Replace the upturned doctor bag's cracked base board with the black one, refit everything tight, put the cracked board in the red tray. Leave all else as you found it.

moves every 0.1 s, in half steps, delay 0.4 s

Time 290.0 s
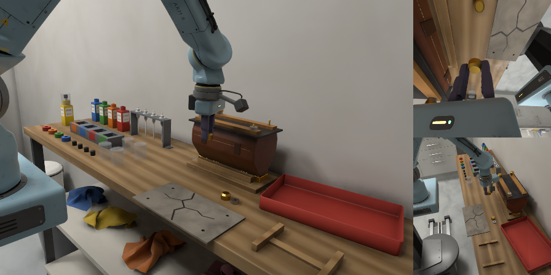C517 R504550418500600500464500407023e459446378

R598490521500466500500
R590502520500470500500
R565512515500478500500
R540516509501484498500
R518510504501490498500
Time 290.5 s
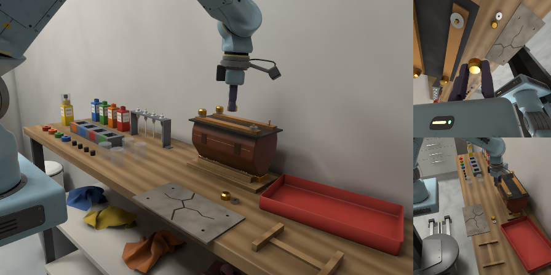C517 R522535421500600500498500400023e461448375

hold
hold
R500500500
hold
hold
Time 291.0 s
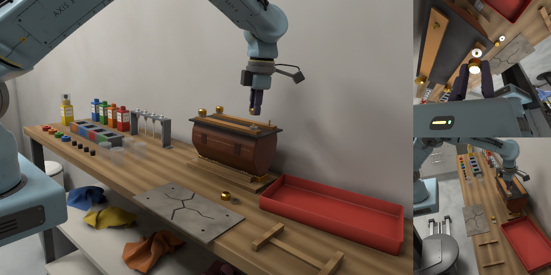C517 R535537424500600500514500401023e472459378

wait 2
R501518498
R501538498
R501540498
R498530499
R497514501500506500500
R500506500498516499500
R496504500500548500500
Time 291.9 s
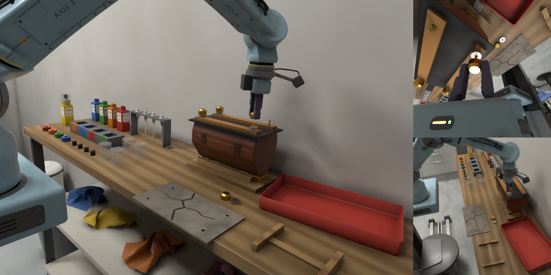C517 R535541424500600500514500401023e473461378

R493504501499584502500
R492504503499602502500
R493504506497606501500e488490523
R494504508497608501500
R496504509498608499500
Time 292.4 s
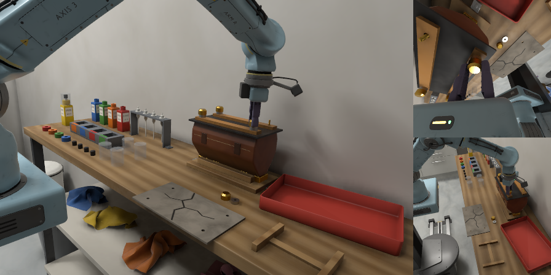C517 R534545424500600501497501400023e473461379

R498504510498608499500
R501504512499612502500
R504504511499614502500
R507504510500612500500
R509504510500614500500
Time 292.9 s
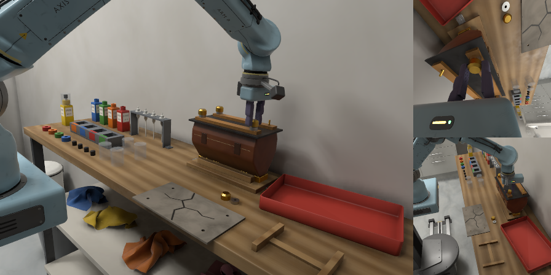C517 R532545426500600500415500447023e470458386

R510504507499614502500
R513504506499614502500
R514506504499616502500
R515506500499618502500
R516506498499620502500
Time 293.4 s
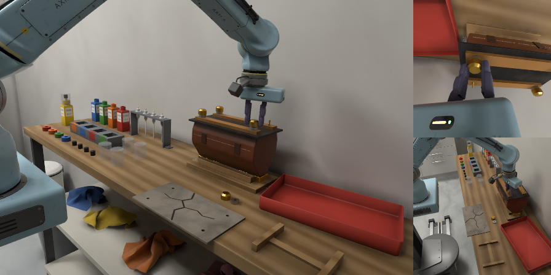C517 R532545429500600500412500547023e467457396

R515506496500620500500
R514506493500618500500
R513506490499620502500
R510506487499618502500
R508506486497620501500
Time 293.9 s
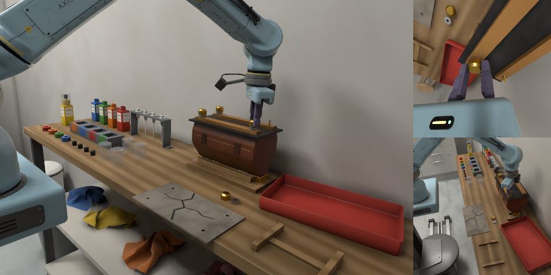C517 R535545430500600500500500600023e465459405

R505506485497620501500e495510526
R502506486499620502500
R499506487499618502500
R497506488499616502500
R494506489499618502500
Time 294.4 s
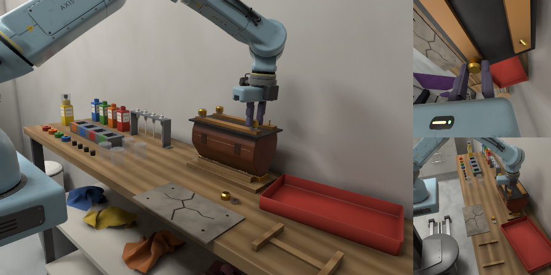C517 R537545428500600500589500545023e463462414

R493506490497620501500
R491506492497618501500
R491506496499618502500
R490508498499620502500
R491506500497612501500
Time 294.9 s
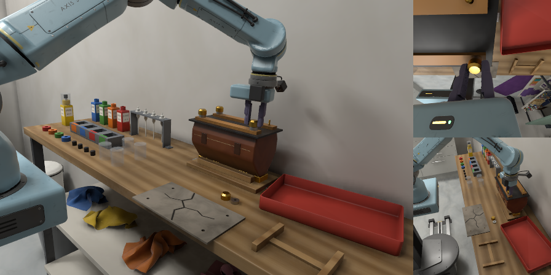C517 R537545425500600501580500440023e460464422

R496506500498570499500
R500506500
R503506499500506500500
hold
R503506499500500500510
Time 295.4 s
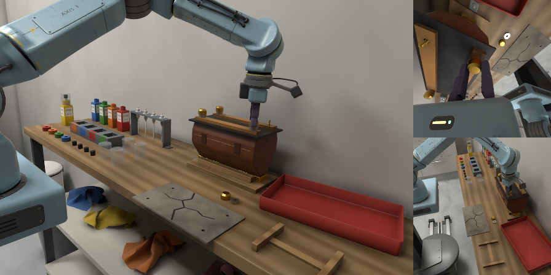C517 R534545424500600500484500401023e456470433

R505506498500496500500
R507504494500484500500
R509500495500444500500
R513498495500404500500
R515498500501386498500
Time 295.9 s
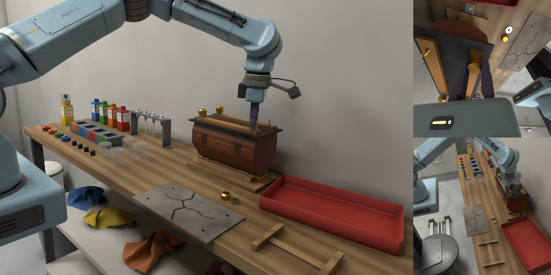C517 R533545424500600500473501404023e455471435

R513498506501384498500
R510498511501382498500
R510500511501382498500
R508500512501382498500
R504500515500384500500
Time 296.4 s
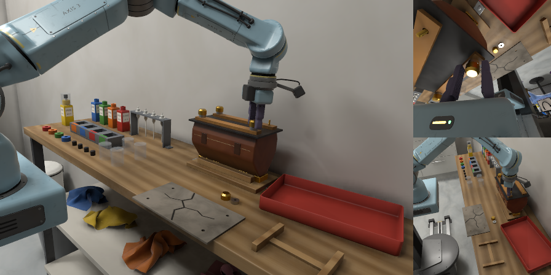C517 R536545423500600500524500403033e459468428

R502500516500384500500
R497498516500382500500
R494498513501384498500
R493500512501384498500
R489500510500384500500
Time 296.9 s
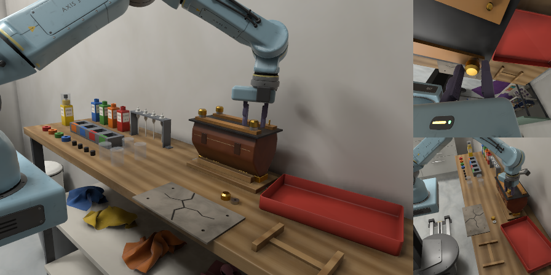C517 R539545426500600500599500489033e463464418

R485500509500382500500
R485500504500384500500
R485500500501384498500
R484500497501384498500
R485500495500382500500
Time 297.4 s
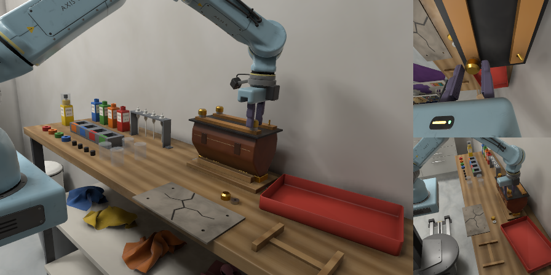C517 R537545430500600500554500584033e465461410

R488500493500384500500
R490500489501388498500
R493498486501388498500
R493500486500388500500
R497502486500390500500
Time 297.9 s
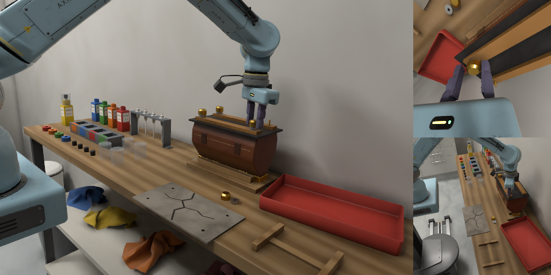C517 R533545430500600500449500586033e466458401

R500500485500394500500
R504500486500394500500e516508459
R507500488500394500500
R509500489502394501500
R510500491502396501500
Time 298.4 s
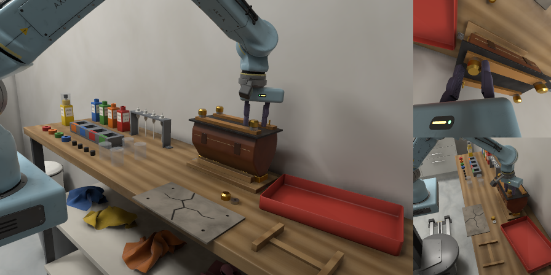C517 R531545427500600500400500498033e467456391

R512500492501398498500
R512500497501398498500
R512500503500402500500
R509502504500434500500
R504500502500472500500
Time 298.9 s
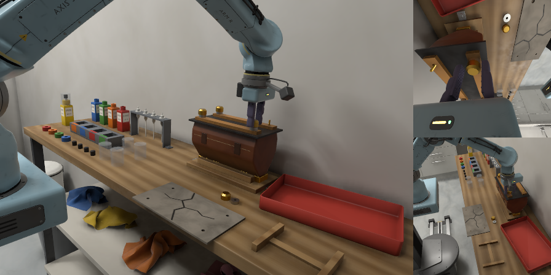C517 R533545423500600500448500415033e472459382

hold
hold
R499500502500506500466
R497500501500516500500
R495500502500550500500
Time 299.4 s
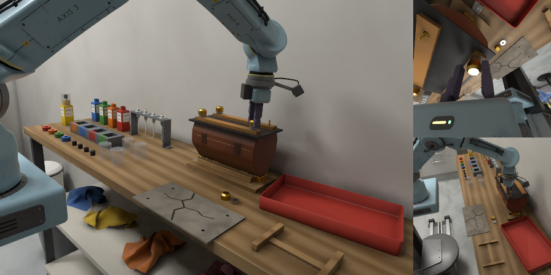C517 R535545423500600500514500401033e475463378

R492500499500584500500
R491500500500598500500
R490500502499602502500
R491502505499602502500
R492502508500604500500
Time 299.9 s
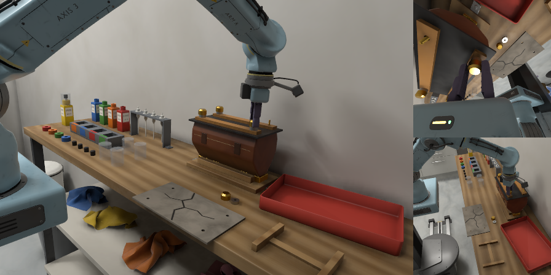C517 R535545424500600500496500400024e474462379

R496502509497606501500
R498502510499606502500e490496528
R500502511500606500500e491498526
R501502512500610500500e490498533
R504502511499612502500e491500535
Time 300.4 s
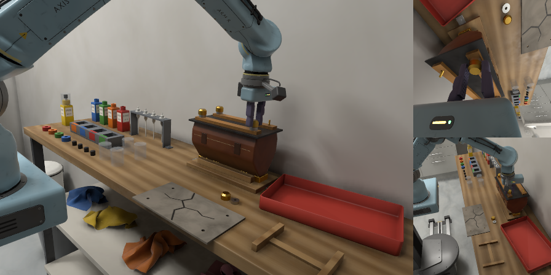C517 R532545425500600501422500438024e470458386

R509502510499612502500e493504536
R509502508499612502500
R512502507499612502500
R514502504499616502500
R514502502499616502500
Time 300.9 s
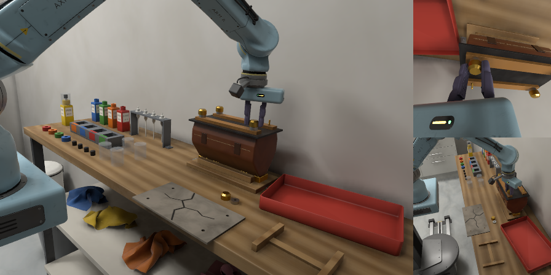C517 R532545428500600501406500534024e467457394

R516502498499616502500
R515502496499618502500
R514502493498618499500
R513504490497616501500
R512504488497616501500
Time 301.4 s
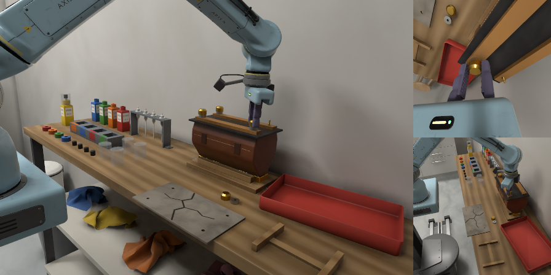C517 R534545430500600500485500599024e465459404

R508504486499616502500
R506504485499618502500
R502504486499616502500
R500504485497618501500
R497504486497618501500
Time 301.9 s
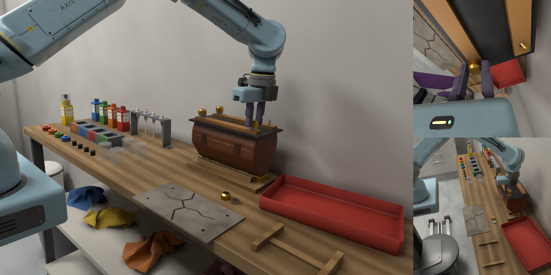C517 R537545429500600500582500557024e463462413

R495504487499616502500
R493504490499616502500
R491504492499616502500e489518535
R490504493499618502500e486520537
R490504498499616502500e487526540
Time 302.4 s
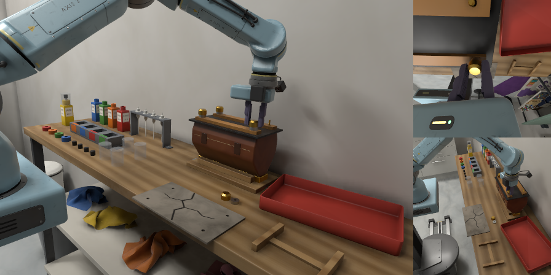C517 R537545425500600500582500443024e460465423

R494504499497580501500
R498504499498530499500
R501504498500506500500
hold
R503504499500500500510
